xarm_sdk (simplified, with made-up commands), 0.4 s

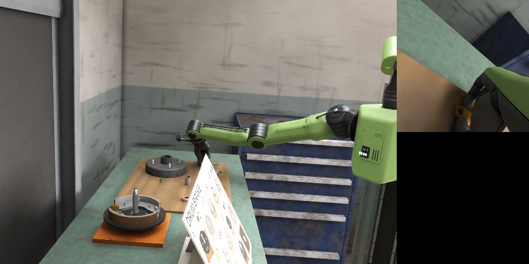R 323 -721 826, -13 13 -98, -72 -70 0, 9, tips 17 30 106, 18 65 107, 6 44 73, -10 40 65. Base. Camera 1246 725 1380, -51 -83 -22, -86 51 6
arm.set_servo_cartesian([323.4, -720.9, 826.2, 179.8, 10.5, -45.7])
arm.set_gripper_position(83)
arm.move_thumb(17.4, 29.8, 105.6)
arm.move_index(17.7, 64.7, 106.7)
arm.move_middle(6.3, 43.6, 73.3)
arm.move_ring(-9.9, 40.3, 64.8)
base.move(0.0, 0.0, 0.0)

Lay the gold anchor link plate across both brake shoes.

arm.set_servo_cartesian([323.3, -720.8, 826.2, 179.9, 10.4, -45.7])
arm.set_gripper_position(0)
arm.move_thumb(17.8, 36.2, 104.0)
arm.move_index(19.1, 58.1, 105.2)
arm.move_middle(6.3, 43.5, 68.9)
arm.move_ring(-9.9, 40.0, 60.6)
